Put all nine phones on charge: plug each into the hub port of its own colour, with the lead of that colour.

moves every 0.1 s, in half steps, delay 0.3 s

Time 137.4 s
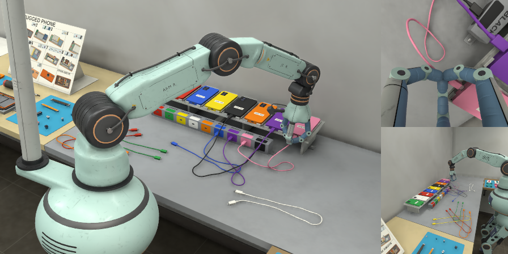C532 R588735602493599492548510587002t500489631i507501633m492500633e520640570

R504498507
Rt500502499
hold
hold
R504498507
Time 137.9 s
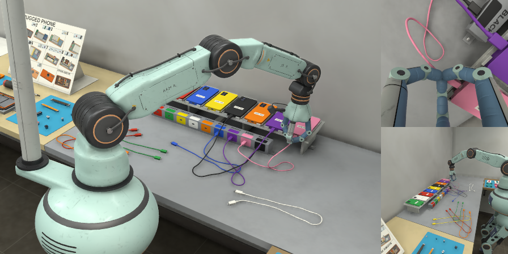C532 R588734603493599492548510587002t500488632i507500633m492499633e521641570

R507498510
R508498512
R507500513
hold
hold
hold
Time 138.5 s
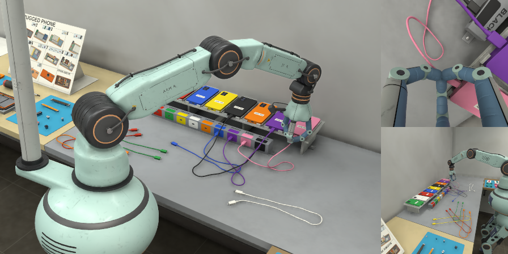C532 R589734604493599492548511587003t500487632i507499632m492498632e521643570

R504498510
R505498512
R505498514
R505498514
hold
hold
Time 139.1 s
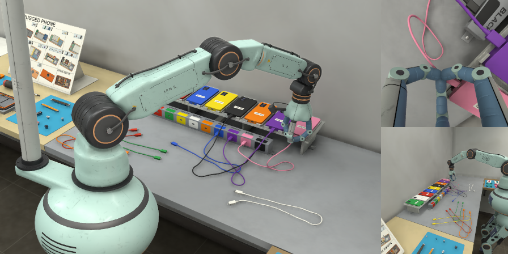C532 R589734604493599492548511587003t500486632i507498632m492498632e521643570

hold
R507498510
hold
R508496512
R508496512
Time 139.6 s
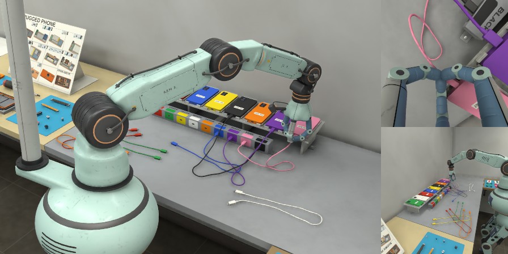C532 R589734605493599492548511587003t500486632i507498632m493498632e521644571

R508498512m507503497
hold
hold
Rt500505498
hold
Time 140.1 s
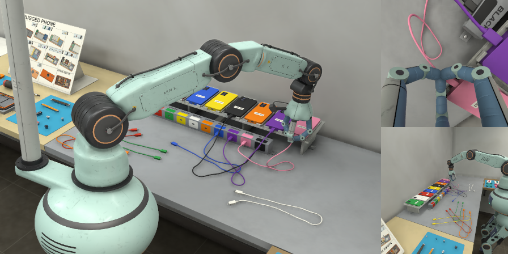C532 R589734605493599492548511587004t500486633i508497632m493497632e521645571

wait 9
R501498504
R497498497i493502496m506502496
Rt500503498i495503497m504503497
R500498500t500500499i502504499m498505499
Rt500499500i505506500m494506500
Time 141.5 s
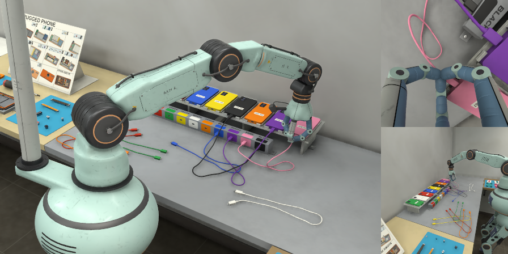C532 R589734605493599492548510587004t500486633i508498633m493497633e521644571

Ri506507500m494507500
Rt500498501i505507501m495507501
Ri503507501m497507501
Rt500499500i501505500m500503500
Ri500501500m501501500
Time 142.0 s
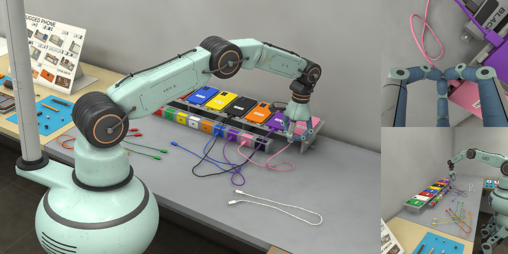C532 R589734604493599492548510587009t500487632i511503632m489503632e521642570

Ri499499500
Ri499498500
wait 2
R500494500i499499499
R499486499m501501500
R489480491500492500500i499499500
R478478479503484500500m501500500
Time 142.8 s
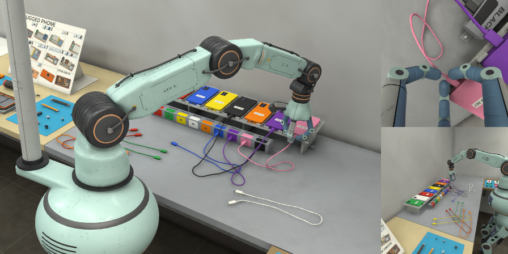C532 R589734604494599492548510587014t500485632i513508633m487507632e521642570

R461476460504470502500
R441478442504454502500t500499500i501501500m498500500
R431484433507442502500m498500500
R429494432507434502500
R428500431504432502500
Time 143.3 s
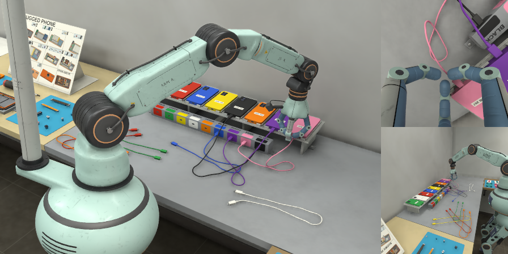C532 R584729600494600493536509593013t500485632i512507633m488508633e517630568

R429500432504432502500
R429500432504430502500
R429504432504430502500
R432518435504430502500
R439534439503432500500
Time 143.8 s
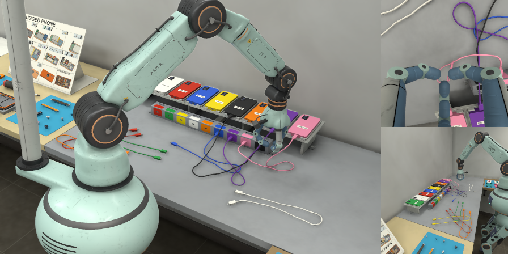C532 R565727581498600496476503597016t500484633i513508633m486508633e507606558

R450552451503432500500
R465560465503438500500
R475550476501452499500
R488530487501472499500
R495514494500488500500
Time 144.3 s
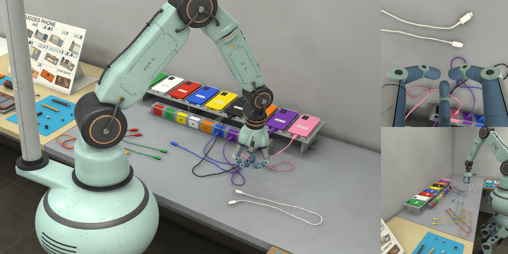C532 R548734565500600499422500562016t500484633i514508633m486508633e502599552

R499504499500496500500
hold
hold
R492524497500502500500
R486548491
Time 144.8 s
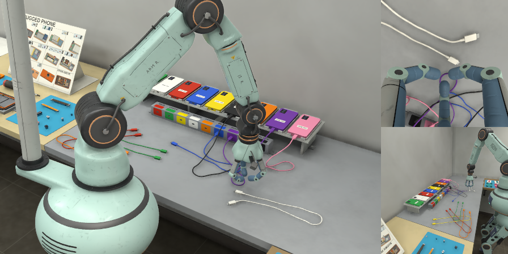C532 R545742561500600500409500540016t500484633i514508633m486508633e506602552

R499552482500504500500
R515542478
R515536486
R506532495
R500518500
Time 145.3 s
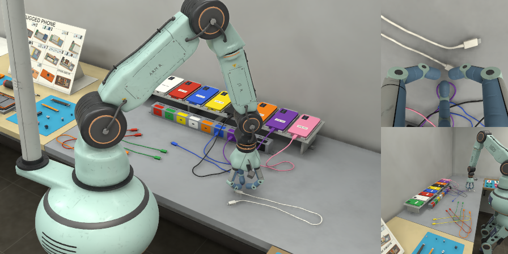C532 R544750559500600500409500542016t500484633i514508633m486508633e510607552

hold
R497508500499500501500t500498502i496498500m504498500
hold
hold
Rt500498503i496498501m504498501
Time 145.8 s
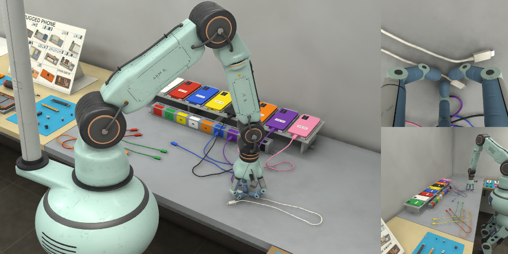C532 R546756557501600500410501543015t500485630i513508632m486508632e514612552

R499506501i496498501
Ri496498501m504498501
Ri501500500m502499500
Rt500502500i495497496m505497496
hold
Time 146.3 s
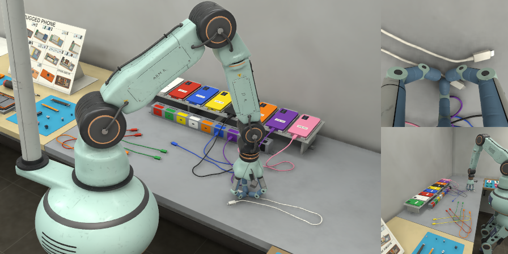C532 R546756557501600500409501542007t500485630i508505633m492505632e514612552

hold
R497502500
R497494500
R499486501
R499478501
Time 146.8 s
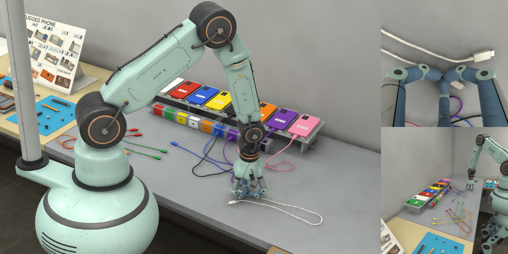C532 R546756557501600500410501543005t500485630i508504632m493504632e514612552

R500474500t500502500
R500472500
R500476500i495498498m505499498
hold
Ri494498497
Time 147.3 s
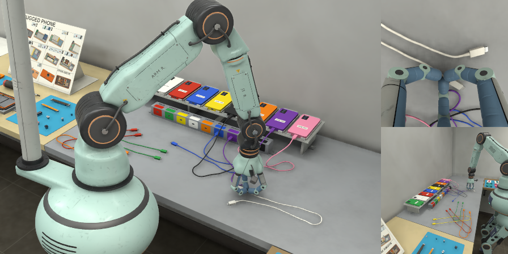C532 R545752557500600500410500543004t500486631i508503632m492503632e512608551

Rt500502499m506499497
hold
Rm506499497
R493496507500504500500
R479490519500510500500
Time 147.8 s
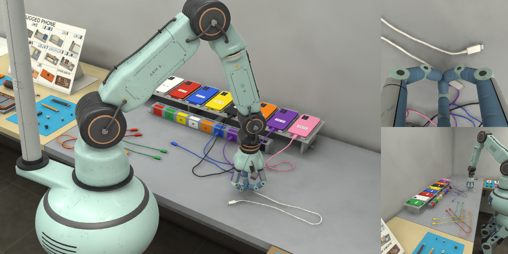C532 R545748557500600500410500543003t500487631i507503632m492502632e510606551

R460480539500518500500
R437470561499530501500
R423464573499542501500
R420462576499548501500
R422464580499552501500
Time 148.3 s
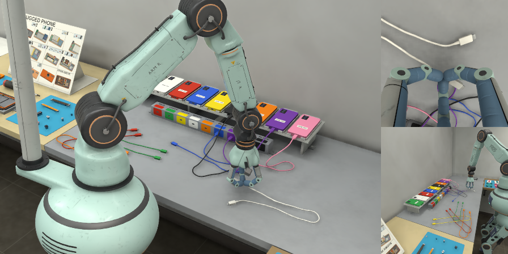C532 R541746562500600500413500549002t500489631i507502632m493502632e507604553

R424470583499554501500
R426476588500554503500
R428484593500554503500
R435494598499556501500
R442504600499554501500
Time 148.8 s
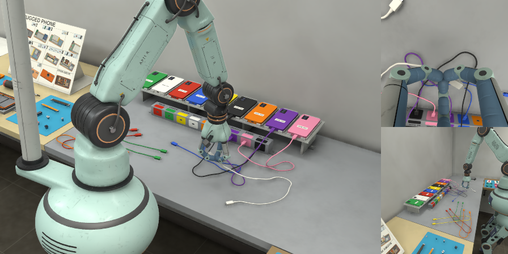C532 R519736583500600498443501582002t500489631i507502632m493502632e489595564

R448516605500554500500
R456526606500554500500
R465534606499554501500
R469540608499556501500
R479544607500554500500
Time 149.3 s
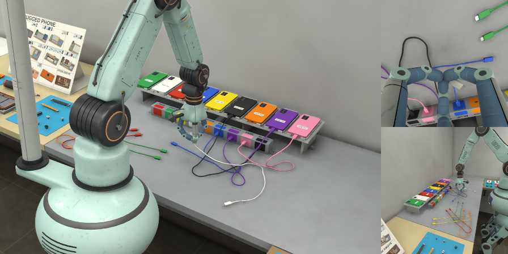C532 R502736610498600498492502600002t500489631i507502632m493502632e478597578

R492546597500552500500
R504542578500544500500
R512532549500530500500
R512518525501516501500
hold
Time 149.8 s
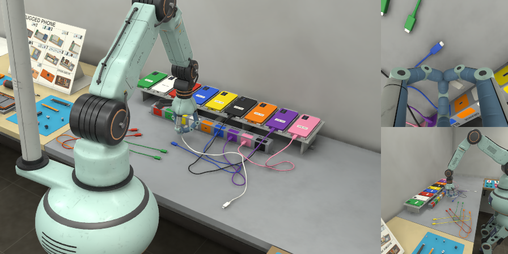C532 R494746639497600497541504591002t500489631i507502632m493502632e475613595

hold
R501500499501500499500
hold
hold
hold
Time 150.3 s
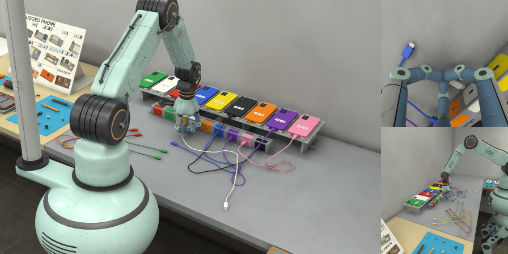C532 R496751646496600497554505584002t500489631i507502632m493502632e477619599

hold
hold
R502498509
R505496514499502501500
R507498513
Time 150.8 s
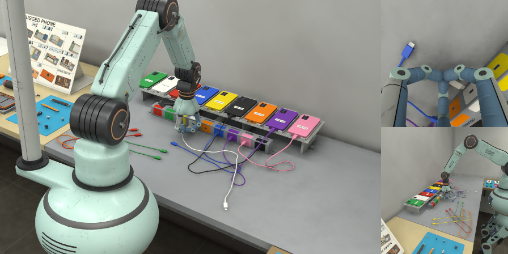C532 R496751646496600497554504584002t500489631i507502632m493502632e477619599

R505498512497502500500
R504500507
R505502506500500500500
R506504503
R506504503
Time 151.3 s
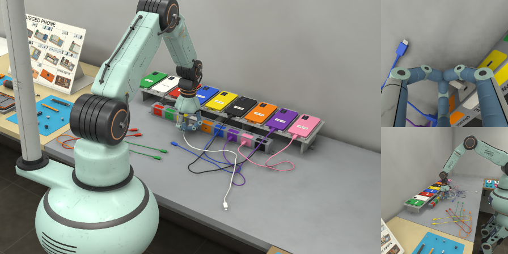C532 R497750648496600496555506583002t500489631i507502632m493502632e477621600

R505500506m506499497
R504496507
R504494507
R507494507i493500497
R507496507
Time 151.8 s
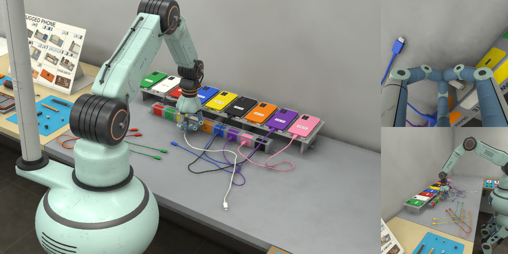C532 R498751649495600496555506583002t500488631i507501632m493501632e478622600

hold
hold
Rt500503499
R504498507
R507498510
R507498513m507501497
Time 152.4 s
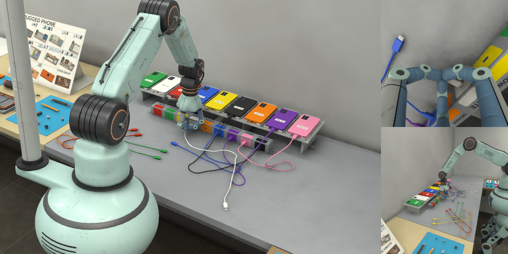C532 R499750650495600496555506583003t500487631i507500633m492499633e478622600

R508498514
R509498516i493501497
R509498516
hold
R508498512t500505498
R508498512
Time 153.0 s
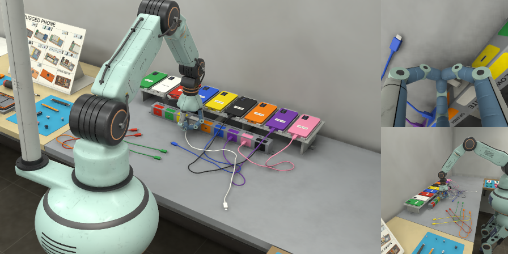C532 R499750651495600495555507583003t500486632i507498633m493498633e478623601

Rm508503496
hold
hold
R508498514
R511498517
Ri492502496m508502496
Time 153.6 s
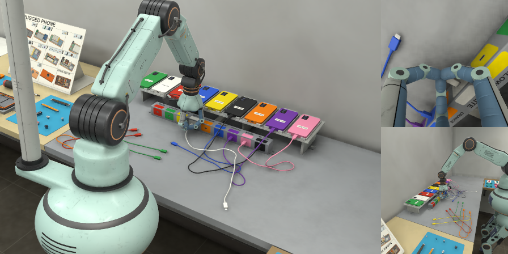C532 R500750651495600495555507583004t500486633i507497633m493497633e478624601

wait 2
R509498513
hold
R509498516
hold
R509498516t500506497
hold
